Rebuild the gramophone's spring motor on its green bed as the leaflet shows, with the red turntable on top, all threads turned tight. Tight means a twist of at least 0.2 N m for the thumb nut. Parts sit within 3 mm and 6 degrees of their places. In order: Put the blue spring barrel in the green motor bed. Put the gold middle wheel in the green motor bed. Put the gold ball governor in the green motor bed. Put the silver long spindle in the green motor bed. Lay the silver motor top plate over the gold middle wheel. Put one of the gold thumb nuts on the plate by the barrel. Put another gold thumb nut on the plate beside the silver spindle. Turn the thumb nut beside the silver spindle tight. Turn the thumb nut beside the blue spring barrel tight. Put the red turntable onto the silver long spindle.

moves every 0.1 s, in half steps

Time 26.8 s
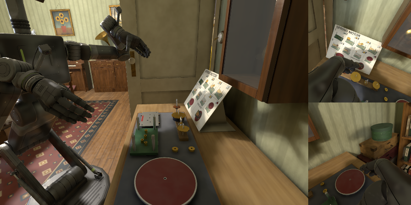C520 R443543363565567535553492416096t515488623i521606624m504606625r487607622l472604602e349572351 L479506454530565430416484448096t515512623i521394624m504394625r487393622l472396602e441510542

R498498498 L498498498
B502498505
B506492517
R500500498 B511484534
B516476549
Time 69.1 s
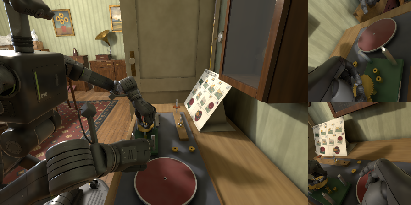C520 R482572350490557582599500512047t515504624i516589625m506544574r490540566l478539560e396586313 L486589406510599496431510572000t518464606i520447608m506456564r490458557l478459552e437565496

hold
L496498500
hold
hold
L498498502t500498499i500502499
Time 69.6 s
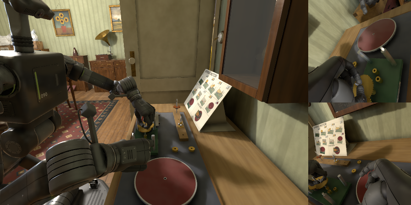C520 R482572350490557582599500512047t515504624i516589625m506544574r490540566l478539560e396586313 L485589405510599496431510572000t518464606i520447608m506456564r490458557l478459552e437565496

Lt500499500i500501500
Lt500501500i500499500
Lt500502500i500498500
Lt500503500i500497499
Lt500504501i500497500
Lt500503500i499494500m500500502r500501502l500501501
Lt500501500m500501505r500501504l500500503
Lt500499500i499496500m500500506l500500504
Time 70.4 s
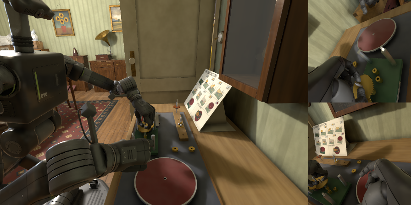C520 R482572350490557582599500512047t515504624i516589625m506544574r490540566l478539560e396586313 L485589405510599496431510572005t518469606i519440608m506456566r490459559l478459553e437565496

Lm500500506l500501503
Lm500500505r500500502l500501502
Lr500500502l501502503
Lm500500502r500500502l501501503
Lr500500502
Lm500500501r500500502l500500502
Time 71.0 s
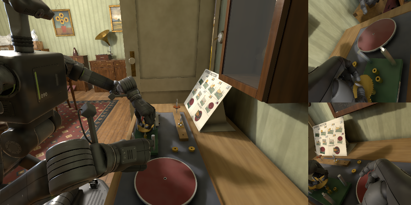C520 R482572350490557582599500512047t515504624i516589625m506544574r490540566l478539560e396586313 L485589405510599496431510572005t518468606i518439608m507456573r490459564l478461559e437565496

L498496502t500501500i500499500
L498484502
L498468502r500501501l501500500e514480500
L498448500
L498434500
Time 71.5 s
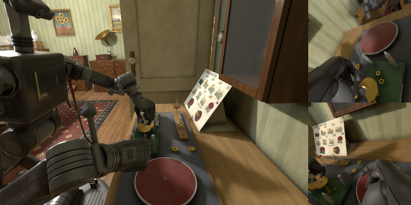C520 R482572350490557582599500512047t515504624i516589625m506544574r490540566l478539560e396587313 L485582405510599496431510572006t518468606i518438608m507456574r490460566l479461560e439562496

L498432500
L498440502
L498464502
hold
hold
hold
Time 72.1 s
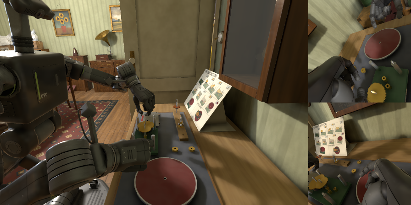C520 R482572350490557582599500512047t515504624i516589625m506544574r490540566l478539560e396586313 L485572405510599496431510572006t518468606i518438608m507456574r490460566l479461560e442557494

Lt500501501i499498502m500500501
L498496502t500508509i499490511m499499512
Lt501519517i500474518m498491532
Lt499536516i503464514m499462547
Lt500535508i506469505m500441538
Lt497524500i506483498m502454518
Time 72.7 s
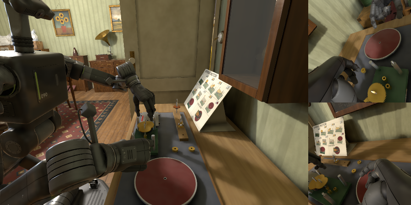C520 R482572350490557582599500512047t515504624i516589625m506544574r490540566l478539560e396586313 L485572405510599496431510572075t517502625i520400626m505424623r490460566l479461560e442557494

Lm502471502
Lm501489499
Lm500493500
L508498508t499498501i500499500m500501500
L522498516500502502500m500502500
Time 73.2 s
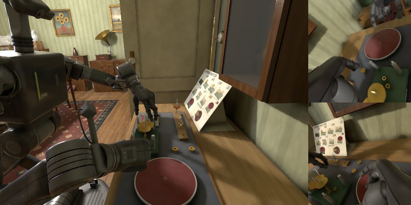C520 R482572350490557582599500512047t515504624i516589625m506544574r490540566l478539560e396586313 L485572405510599496431510572096t515512623i523398625m506394625r490460566l479461560e442557495

L536498524502504502500t500496501i500502500m500505500
L540498524502506502500t500496501i500501500m500501500
L538498524t500493502i500503501m500503500r500500497l500500498
L538498524500504502500t500497500i500503500m500504500r500500501l500501500
L538498526500504502500t500497500i500504500m500505500r500500501l500500501
